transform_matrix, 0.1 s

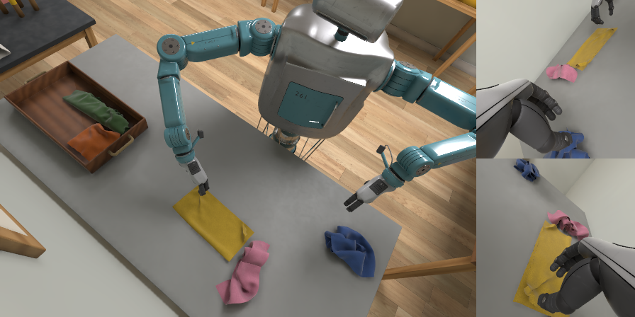R 504 -303 885, 0 0 -100, 64 77 0, 42, tips 15 18 124, 21 75 125, 4 75 125. L 438 224 1012, 0 1 -100, -81 58 1, 34, tips 15 -23 125, 21 -72 126, 4 -71 125. Base. Camera 854 -157 1792, -49 -4 -87, -29 95 12
right matrix: -0.768 0.640 -0.002 0.504 0.640 0.768 -0.002 -0.303 0.000 -0.002 -1.000 0.885; gripper: 0.042; thumb: 0.015 0.018 0.124; index: 0.021 0.075 0.125; middle: 0.004 0.075 0.125
left matrix: -0.580 -0.815 -0.001 0.438 -0.815 0.580 0.008 0.224 -0.006 0.005 -1.000 1.012; gripper: 0.034; thumb: 0.015 -0.023 0.125; index: 0.021 -0.072 0.126; middle: 0.004 -0.071 0.125
base: 0.000 0.000 0.000

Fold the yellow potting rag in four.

right matrix: -0.790 0.613 -0.002 0.510 0.613 0.790 -0.002 -0.304 0.000 -0.002 -1.000 0.879; thumb: 0.015 0.019 0.124
left thumb: 0.015 -0.022 0.125
